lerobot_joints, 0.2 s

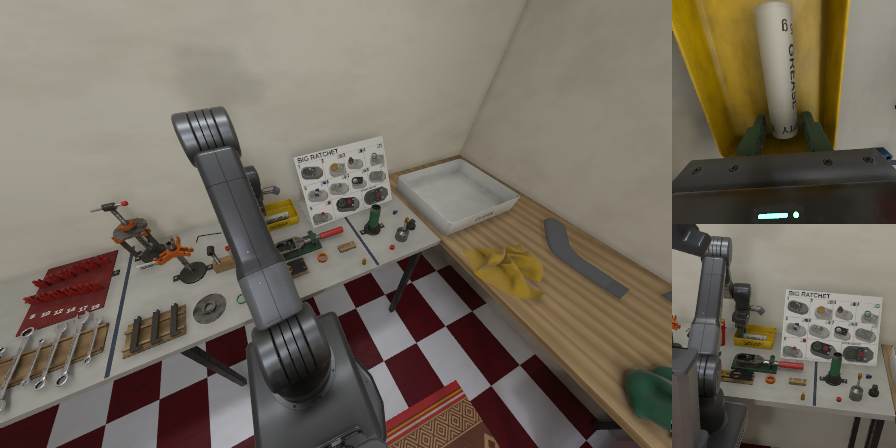R joints -8 59 70 0 51 -84, 669 17 23, 0 0 -100, -100 -4 0, 46. Torso joints 474. Camera -77 -29 719, 64 -25 -72, -36 -93 0
{"j1.pos": -7.9, "j2.pos": 59.2, "j3.pos": 69.6, "j4.pos": -0.2, "j5.pos": 50.7, "j6.pos": -84.4, "grip.pos": 41, "t1.pos": 473.5}

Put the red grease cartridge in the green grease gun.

{"j1.pos": -7.9, "j2.pos": 57.0, "j3.pos": 69.5, "j4.pos": -0.2, "j5.pos": 53.0, "j6.pos": -87.4, "grip.pos": 41, "t1.pos": 473.6}
